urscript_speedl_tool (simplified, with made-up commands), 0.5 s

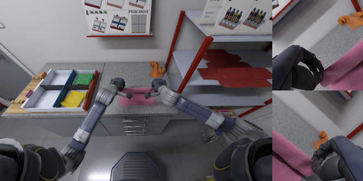R 125 536 435, -4 93 36, -11 -36 93, 0, tips 16 42 122, 24 56 125, 7 57 124, -11 43 56, -22 42 51. L -97 531 436, 6 93 36, -15 37 -92, 0, tips 17 -42 122, 23 -56 125, 6 -53 123, -10 -43 56, -22 -42 51. Base. Head 0 52. Camera 635, 0 79 61, 100 0 0

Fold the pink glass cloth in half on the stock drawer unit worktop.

right: speedl(in_tool([0.008, -0.087, 0.037, -0.12, 0.01, -0.02]), a=5)
right: rq_move(255)
right: set_thumb([0.000, 0.000, 0.000])
right: set_index([0.000, 0.000, 0.000])
right: set_middle([0.000, 0.000, 0.000])
right: set_ring([0.000, 0.000, 0.000])
right: set_little([0.000, 0.000, 0.000])
left: speedl(in_tool([0.011, 0.087, 0.036, 0.12, 0.02, 0.02]), a=5)
left: rq_move(255)
left: set_thumb([0.000, 0.000, 0.000])
left: set_index([0.000, 0.000, 0.000])
left: set_middle([0.000, 0.000, 0.000])
left: set_ring([0.000, 0.000, 0.000])
left: set_little([0.000, 0.000, 0.000])
set_base([0.000, 0.000, 0.000])
set_head([0.00, 0.00])
